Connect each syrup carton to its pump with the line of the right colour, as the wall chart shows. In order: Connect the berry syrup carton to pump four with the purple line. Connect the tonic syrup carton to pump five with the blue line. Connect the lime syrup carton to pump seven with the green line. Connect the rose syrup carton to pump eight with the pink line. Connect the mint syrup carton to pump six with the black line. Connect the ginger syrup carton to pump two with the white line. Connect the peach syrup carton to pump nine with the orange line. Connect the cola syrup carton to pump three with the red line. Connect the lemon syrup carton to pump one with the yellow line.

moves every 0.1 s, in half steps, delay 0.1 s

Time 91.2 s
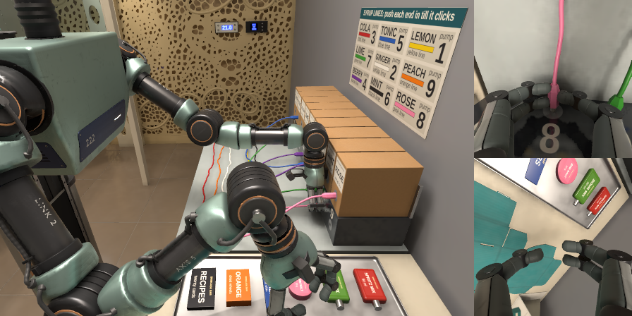C528 R528605324540592498578467553025t500478630i512520631m488521631e441599321 L557639427506599491505509599008t500514630i512489631m488489631e475576446

L503496504501500498500
hold
hold
L508496502500500496500
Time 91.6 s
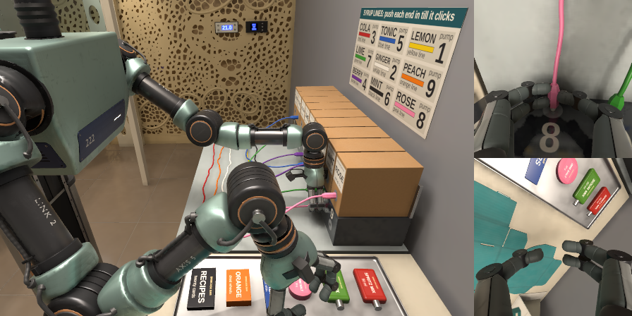C528 R528606324540592498578467553025t500478630i512520631m488521631e441599321 L558639428507599491505509600008t500514630i512489631m488489631e475576446

L512496502499500493500
L517496502
L521496502
L524494502
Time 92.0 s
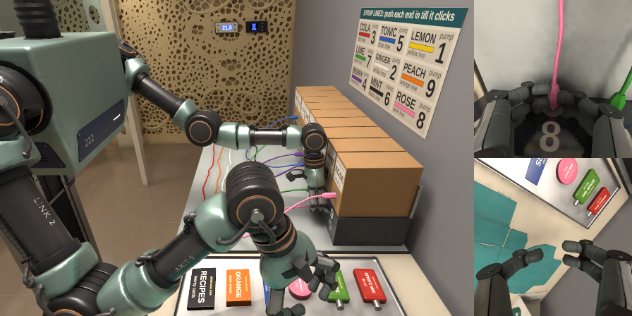C528 R528605324540592498578467553025t500478630i512520631m488521631e441599321 L558639428509599491505509599008t500514630i512489631m488489631e475576446

L523496503i500517489m500517488
L523496503
L519496503
hold
